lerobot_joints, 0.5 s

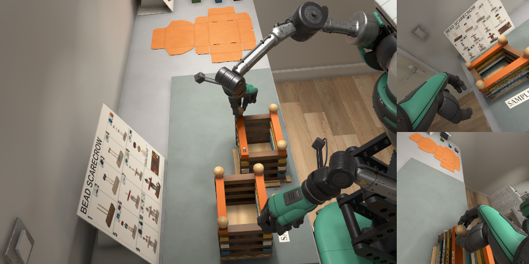R joints 122 -1 -122 53 115 -115 159, 546 -78 1009, 1 -1 -100, -44 -90 0, 23, tips 14 27 124, 24 64 126, 6 64 125, -11 43 56, -22 42 51. L joints 141 89 -115 111 83 -71 24, 491 397 1050, 0 -1 -100, -100 1 0, 44, tips 15 -17 125, 24 -76 125, 6 -77 125, -10 -40 66, -22 -39 59. Torso joints 224. Base. Camera 624 978 1886, 4 -74 -67, -100 3 -10
{"right_j1.pos": 121.5, "right_j2.pos": -1.4, "right_j3.pos": -122.2, "right_j4.pos": 53.1, "right_j5.pos": 114.8, "right_j6.pos": -115.4, "right_j7.pos": 158.8, "right_grip.pos": 24, "right_thumb_x.pos": 14.2, "right_thumb_y.pos": 26.7, "right_thumb_z.pos": 124.2, "right_index_x.pos": 23.6, "right_index_y.pos": 64.4, "right_index_z.pos": 125.8, "right_middle_x.pos": 5.9, "right_middle_y.pos": 64.2, "right_middle_z.pos": 125.1, "right_ring_x.pos": -10.5, "right_ring_y.pos": 43.1, "right_ring_z.pos": 56.0, "right_little_x.pos": -22.0, "right_little_y.pos": 42.1, "right_little_z.pos": 50.6, "left_j1.pos": 140.9, "left_j2.pos": 88.8, "left_j3.pos": -115.3, "left_j4.pos": 111.3, "left_j5.pos": 83.4, "left_j6.pos": -71.2, "left_j7.pos": 23.6, "left_grip.pos": 46, "left_thumb_x.pos": 15.1, "left_thumb_y.pos": -17.1, "left_thumb_z.pos": 124.5, "left_index_x.pos": 23.9, "left_index_y.pos": -75.9, "left_index_z.pos": 125.4, "left_middle_x.pos": 6.3, "left_middle_y.pos": -76.6, "left_middle_z.pos": 125.4, "left_ring_x.pos": -9.9, "left_ring_y.pos": -40.4, "left_ring_z.pos": 65.8, "left_little_x.pos": -21.6, "left_little_y.pos": -39.3, "left_little_z.pos": 59.1, "t1.pos": 223.8, "forward.pos": 0.0, "left.pos": 0.0, "turn_left.pos": 0.0}

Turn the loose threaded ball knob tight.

{"right_j1.pos": 129.5, "right_j2.pos": 8.8, "right_j3.pos": -120.8, "right_j4.pos": 80.4, "right_j5.pos": 98.6, "right_j6.pos": -99.0, "right_j7.pos": 133.6, "right_grip.pos": 33, "right_thumb_x.pos": 14.1, "right_thumb_y.pos": 21.7, "right_thumb_z.pos": 124.3, "right_index_x.pos": 23.7, "right_index_y.pos": 71.0, "right_index_z.pos": 126.0, "right_middle_x.pos": 5.8, "right_middle_y.pos": 70.3, "right_middle_z.pos": 125.5, "right_ring_x.pos": -10.6, "right_ring_y.pos": 42.3, "right_ring_z.pos": 57.0, "right_little_x.pos": -21.4, "right_little_y.pos": 41.3, "right_little_z.pos": 51.3, "left_j1.pos": 140.7, "left_j2.pos": 88.8, "left_j3.pos": -115.5, "left_j4.pos": 111.3, "left_j5.pos": 83.2, "left_j6.pos": -70.9, "left_j7.pos": 23.7, "left_grip.pos": 46, "left_thumb_x.pos": 15.2, "left_thumb_y.pos": -16.5, "left_thumb_z.pos": 124.4, "left_index_x.pos": 23.9, "left_index_y.pos": -76.0, "left_index_z.pos": 125.3, "left_middle_x.pos": 6.3, "left_middle_y.pos": -76.7, "left_middle_z.pos": 125.3, "left_ring_x.pos": -9.9, "left_ring_y.pos": -40.2, "left_ring_z.pos": 65.5, "left_little_x.pos": -21.3, "left_little_y.pos": -39.1, "left_little_z.pos": 58.8, "t1.pos": 225.4, "forward.pos": 0.0, "left.pos": 0.0, "turn_left.pos": 0.0}
